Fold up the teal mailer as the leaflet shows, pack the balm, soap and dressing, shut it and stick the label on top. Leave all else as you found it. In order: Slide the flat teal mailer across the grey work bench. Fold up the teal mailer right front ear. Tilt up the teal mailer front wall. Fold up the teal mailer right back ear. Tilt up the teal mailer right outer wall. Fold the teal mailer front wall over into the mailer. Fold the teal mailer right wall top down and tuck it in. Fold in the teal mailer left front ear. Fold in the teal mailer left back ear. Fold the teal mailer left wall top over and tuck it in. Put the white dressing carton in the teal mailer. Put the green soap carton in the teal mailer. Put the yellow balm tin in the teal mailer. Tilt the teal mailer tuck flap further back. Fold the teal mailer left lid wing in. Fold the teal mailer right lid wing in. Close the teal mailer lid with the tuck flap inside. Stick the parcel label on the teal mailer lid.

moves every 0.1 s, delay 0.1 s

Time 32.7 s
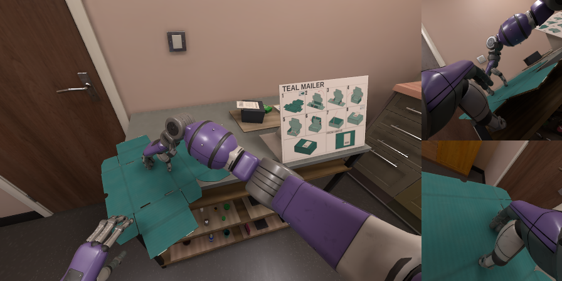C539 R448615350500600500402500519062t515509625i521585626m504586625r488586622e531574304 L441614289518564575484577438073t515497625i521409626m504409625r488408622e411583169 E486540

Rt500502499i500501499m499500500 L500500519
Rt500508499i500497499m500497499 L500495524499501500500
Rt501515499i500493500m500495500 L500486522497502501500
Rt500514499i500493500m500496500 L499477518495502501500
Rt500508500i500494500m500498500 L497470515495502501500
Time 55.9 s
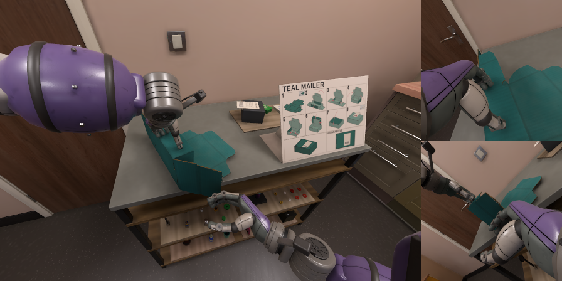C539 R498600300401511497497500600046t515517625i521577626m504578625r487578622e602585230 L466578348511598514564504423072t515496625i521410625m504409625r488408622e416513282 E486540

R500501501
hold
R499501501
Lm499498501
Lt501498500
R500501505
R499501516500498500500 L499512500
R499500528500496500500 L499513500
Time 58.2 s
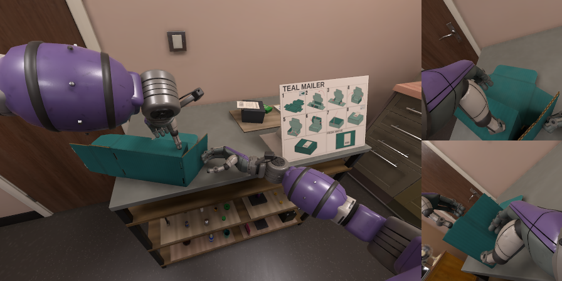C539 R494600342406510466466500594048t515516625i521577626m504582626r487578622e589587275 L466578348513598512565501424079t513504623i521410625m504410625r488408622e415513282 E486540

Rm500501500 Lt500501501m500499500
Rm500499500 Lt501498501
Lt501494501
Rm500498500 Lt501489502
Rm500497500 Lt501487502
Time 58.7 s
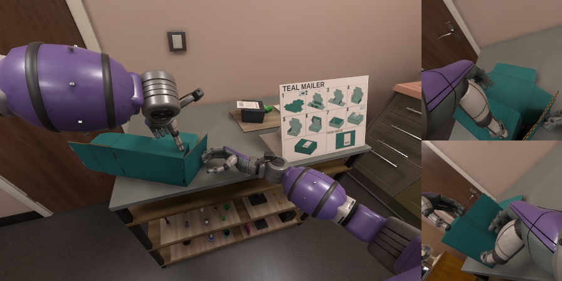C539 R494600342406510466466500594048t515516625i521577626m504582626r487578622e589587275 L466578348513598512565500424084t514509623i521410625m504409625r488408622e415514282 E486540

Rm500497500 Lt501487501
Lt501486501
Lt502486501
Lt503488501
R500501500
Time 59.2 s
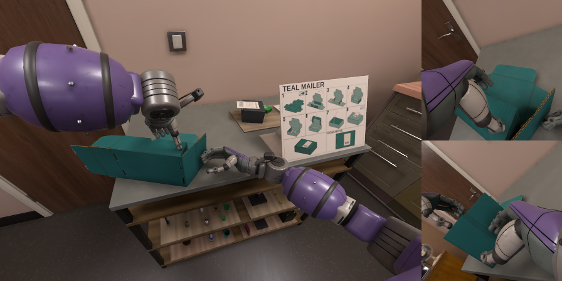C539 R494600342406510466466500594047t515516625i521577626m504578626r487578622e589587275 L466578348513598512564500423075t513500624i521410625m504409625r488408622e415514282 E486540

R503501493499501501500 L501507500506500505500t504488501
R508501484499503503500 L501503499510499508500
R510501476499506504500 L500502498510494508500t504487501
R508501473499507503500 L500503497507488506500t504490501e515498507
R505501471499507502500 L499505495504485504500t503495501
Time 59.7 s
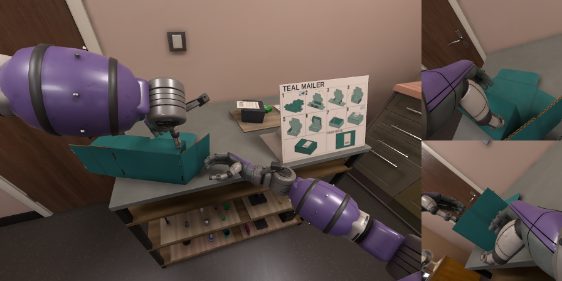C539 R497600332404506473473500596047t515516625i521577626m504578626r487578622e594588264 L465577347504598522570513430065t515490624i521410625m504409625r488408622e418512283 E486540

R504501470500508501500 L498505496502483502500t503499501
R502501470500507500500 L498506495500482501500t502502500
R500501470500506500500 L497506496500482501500t501505500e517505508
R500500471500506500500 L498506496500482501500t500507500e517503507
R499500470500506501500 L498506495500482501500t500509500
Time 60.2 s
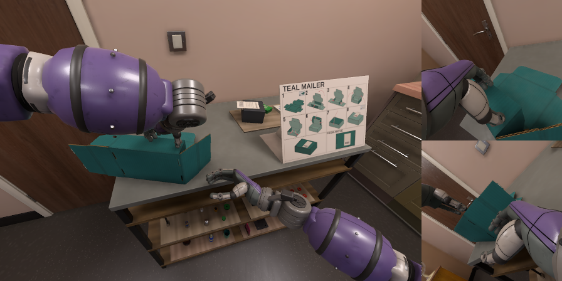C540 R498600316401506486486500599047t515516625i521577626m504578626r487578622e600588246 L463576344495597523589515456064t517488625i521410625m504409625r488408622e426512286 E486540

R499500471500505501500 L498506495500482500500t499510500
R499501473500505500500 L498506495500482500500t499510500
R500501483 L499506495500482501500t498511499
R500501494500501500500 L500507495500482501500t498510499
L501507495499482500500t497509499e517504506
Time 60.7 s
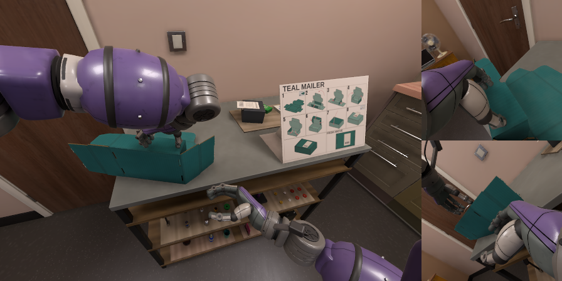C539 R498600306400506493493500600047t515516625i521577626m504578626r487578622e600589234 L462576341487597521598515488071t516495625i521410625m504409625r488408622e433515289 E486540

L502507494499482500500t498508499e519499505
Re499501499 L502507494499482500500e520497503
L503507494500482500500t499507499e518502504
L503507495500482500500e515508504
L502507495499482501500
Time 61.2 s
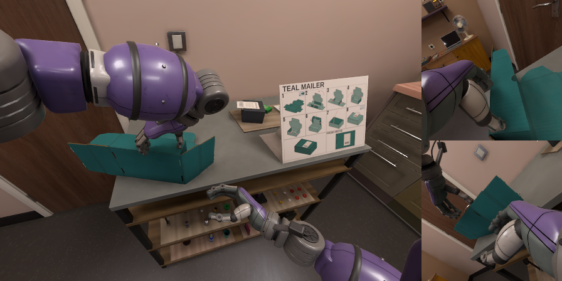C539 R498600306400506493493500600047t515516625i521577626m504578626r487578622e599589233 L462576338483597516597514520075t514499624i521410625m504409625r488408622e440514290 E486540

L502507495499483500500e513508504
L503507494499482500500t500503500e515504503
Re499500501 L503507494499482500500e518498501
L503507494498484500500t499501500e529482497
L502507497499489500500e527481496
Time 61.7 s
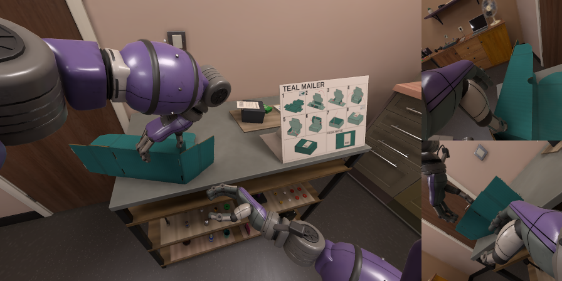C539 R498600306400506493493500600047t515516625i521577626m504578626r487578622e600589234 L463576334480598509586513549076t516501624i521410625m504409625r488408622e448511290 E486540

Lt498499500
L500506500499499501500t498499500
Lt498498500
hold
L500507500499501500500t499496501
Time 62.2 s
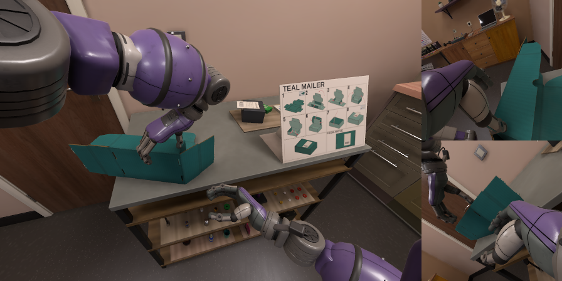C540 R498600306400506493493500600047t515516625i521577626m504578626r487578622e599589234 L462576334479597509583513554076t515501624i521410625m504409625r488408622e451508289 E486540

L499509500501502496500t499496501e497493497
L497511500504504491500t499495501e491482493
L495512500506506487500t499495500e483479491
L494513501506508486500t499494500e476483491
L495512501505509487500e472493494
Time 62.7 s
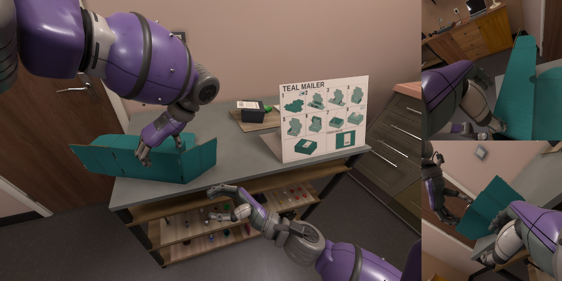C540 R498600306400506493493500600047t515516625i521577626m504578626r487578622e599589234 L461579334497598519588493547077t515501624i521410625m504409625r488408622e444499285 E486540

L496511502505508488500t499492501e467501495
L498509501503506493500t499492501e478505498
Lt500491501
L501505500499501500500t500490501
L501505501t500489501
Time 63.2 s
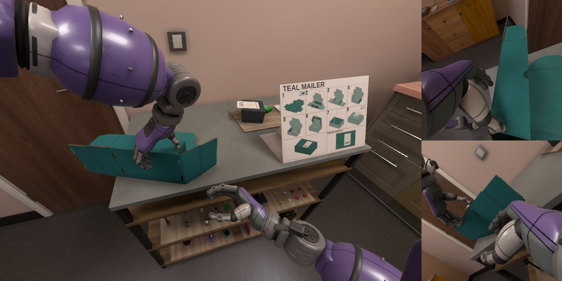C539 R498600306400506493493500600047t515516625i521577626m504578626r487578622e599589234 L461580335510596525590480539076t514500624i521410625m504409625r488408622e434499283 E486540

L501505501499501500500
L500505503499506501500t501489501e498507503
L499506505499511501500e491510502
L498506507499515501500t501489501e487513502
L498506508499516501500e487515503
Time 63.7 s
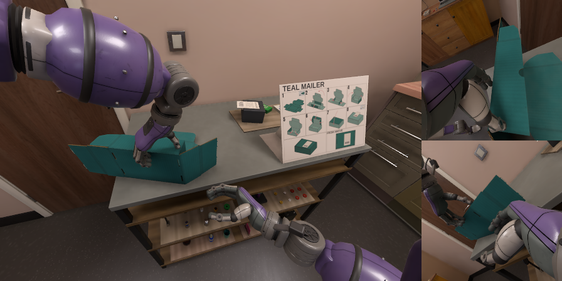C539 R498600306400506493493500600047t515516625i521577626m504578626r487578622e599589234 L461580336513596524593480530074t515499624i521410625m504409625r488408622e432500283 E486540

L498506508499516501500t499488500e487515502
L499506508499516501500e488515502
L500506508500517501500
L500506509500517501500t496489500
L501506508499517501500i502503501
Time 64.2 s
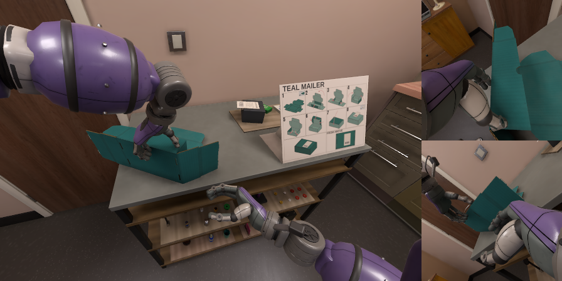C539 R498600306400506493493500600047t515516625i521577626m504578626r487578622e599589234 L460580340519596519598480503073t518497624i520407625m504409625r488408622e425506283 E486540

L501506508499517501500t495490500
L501506508500517501500
L502506508500517501500t494490500i501504500
L503506508500517501500
L503506508500517501500t494490500
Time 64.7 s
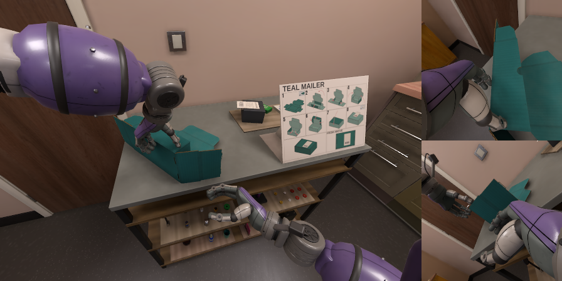C539 R498600306400506493493500600047t515516625i521577626m504578626r487578622e599589234 L461580344524596512594480472073t516497624i521409625m504409625r488408622e421507282 E486540

L503506507500517501500
L503506507500517501500e498502500
L503506507500516501500i501503501
L503506507500515501500
L502506505501510501500
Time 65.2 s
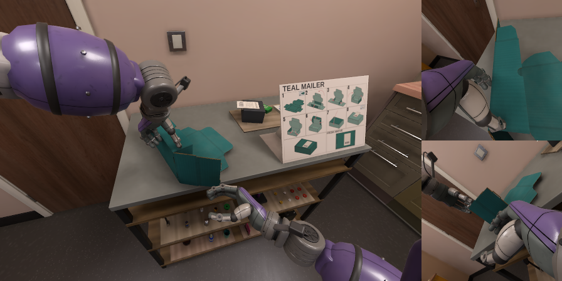C539 R498600306400506493493500600047t515516625i521577626m504578626r487578622e599589234 L463580347527596504583480448073t515498624i521410626m504409625r488408622e419508282 E486540

L501506503501505501500
Li501502500
hold
L500505501501501502500t497488501
L501503500504501506500
L503500499508500512500
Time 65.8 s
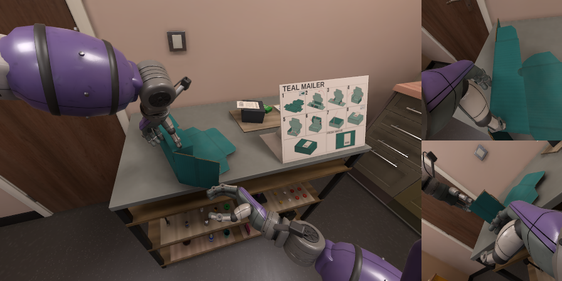C539 R498600306400506493493500600047t515516625i521577626m504578626r487578622e599589234 L463580348525597504582481446074t514498624i521410626m504409625r488408622e420507282 E486540

L504498497510500515500t497487500i501501500
L504498497510500516500e516501507
L504499498510501516500e513507508
L504501500510504514500t501491500i499499500e509509507
L504503503507509509500t503493500i499498500e502506503
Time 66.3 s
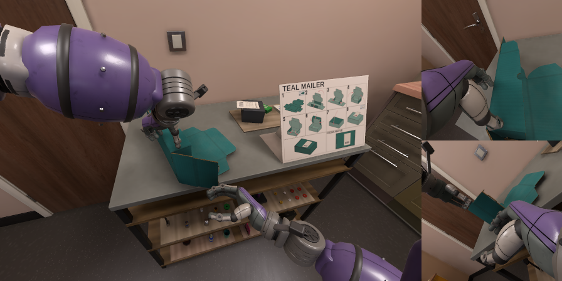C539 R498600306400506493493500600047t515516625i521577626m504578626r487578622e599589234 L464576347502598520583510445068t510493624i522411626m504409625r488408622e426506284 E486540

L504505505503515504500t504496501
L504506506501518502500t504499501
L505506506501519501500t504501501
L505506506501519500500t503502500
L505506505500519500500t502502500
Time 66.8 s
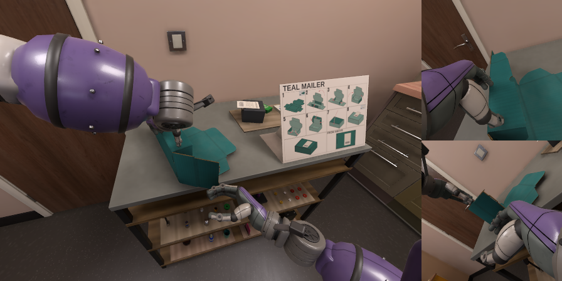C539 R498600306400506493493500600047t515516625i521577626m504578626r487578622e600589234 L467576349503597524564517425066t515491625i521409626m504409625r488408622e420506281 E486540

L503506505496515498500t501503500e490502496
L502507506492510495500t501504500
L500507506489505494500t500505500
L500506504488502493500t501506500
L501504502492501495500
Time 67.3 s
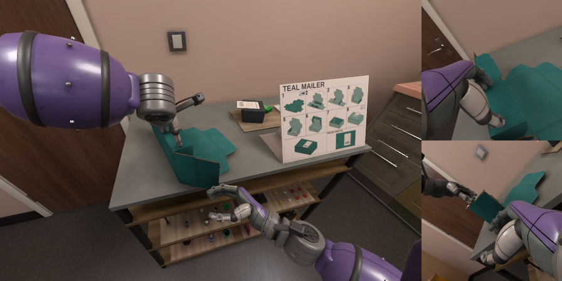C540 R498600306400506493493500600047t515516625i521577626m504578626r487578622e600589233 L467577351513599510550502413069t516494625i521409626m504409625r488408622e416508280 E486540

L501505501t499503500
Lt499500500
hold
Lt499500499i500501499m500503501r500502500
L501505501498500498500t500495500i500507500m500505501r500505500
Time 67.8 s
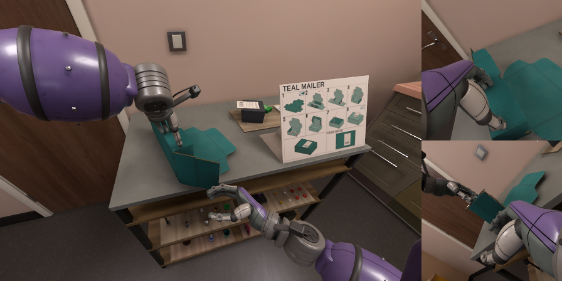C539 R498600306400506493493500600047t515516625i521577626m504578626r487578622e599589234 L467577351515599507550498413073t515498625i521409626m504409624r488408622e416508280 E486540

L501505502497499498500t500491500i500504500r500505500
L501505503497498498500t500495500i500506500m500505501r500505500
L502505502498497497500t500497500i500504500m500505501r500505500
L501505502498497497500t500497500m500505501
L501505503497498498500m500505501
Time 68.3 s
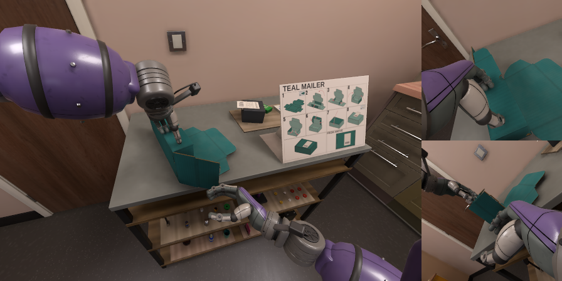C540 R498600306400506493493500600047t515516625i521577626m504578626r487578622e599589234 L467577352517598506553496416061t515491625i521417625m504413624r488416622e417508281 E486540

L501506503497498498500t500494500i500504500m500502501
L502506502498498498500t501484498i500510499m500504500
L502508500502499500500t501477496i500513498m500507500
L503511498506500502500t499504500i500497500m500502501e501499500
L500511495506500500500
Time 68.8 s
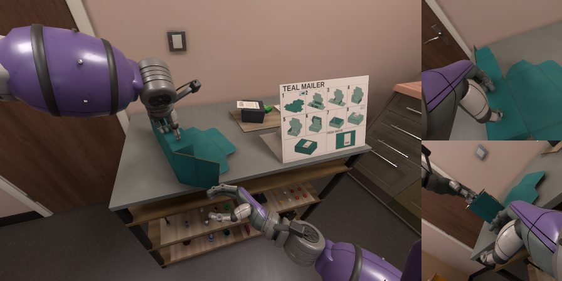C540 R498600306400506493493500600047t515516625i521577626m504578626r487578622e600589234 L467577354516598507557497418039t516476623i521427625m504418624r488417622e418509281 E486540

L495509492504500495500t499516502m499500502
L491507492503501492500t500510500m499501502
L491507492502501492500t499510500
L495508495501500494500t499510500m499501502
Lt499507500
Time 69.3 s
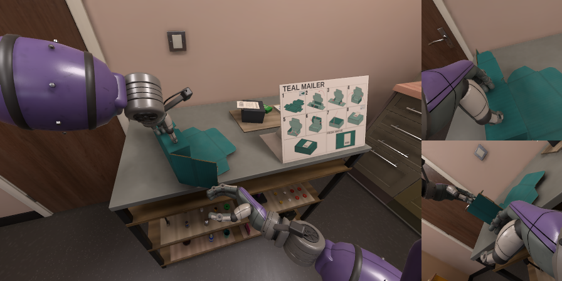C539 R498600306400506493493500600047t515516625i521577626m504578626r487578622e600589234 L463577351522596518557503418054t515488624i521419625m505417625r488417622e410509277 E486540

hold
L502509498498501499500
L502509498t500502501m498501502
R499500502
R496499510501501499500 L503510498499501499500t500501501
R493498521502502496500 L503512498t500502500m499501501
